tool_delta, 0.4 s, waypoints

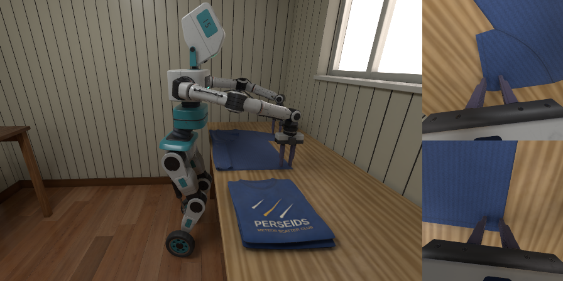R 388 490 971, 0 100 0, 100 0 5, 36. L 483 489 1462, 0 100 0, -88 0 47, 36. Base. Camera 507, 0 35 94, 100 0 0

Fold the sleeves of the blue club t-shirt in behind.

R500502506500500500500 L500500506500500500500 B500500500
